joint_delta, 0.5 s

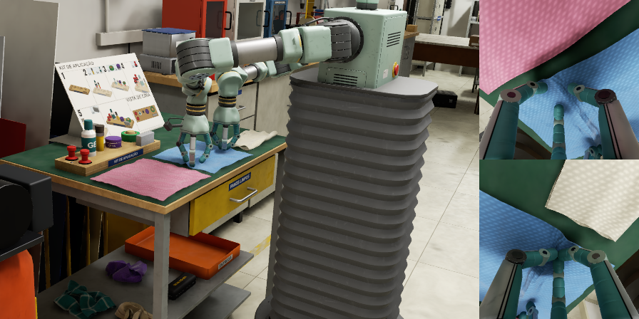R joints 67 4 -92 87 -145 103 54, 438 60 814, 0 0 -100, -100 3 0, 0, tips 0 -11 140, 7 2 138, -5 2 138. L joints 80 46 -110 107 -129 79 41, 447 244 818, 1 1 -100, 100 -4 1, 39, tips 0 24 147, 24 -15 147, -25 -15 146. Torso joints 403. Base. Camera -467 1701 1382, 44 -85 -31, -88 -47 6

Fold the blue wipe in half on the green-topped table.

R496500499496499496499500t500504502i497499501m503499502 L494501500497501495498461t500478490i474516487m526516488 B500500500
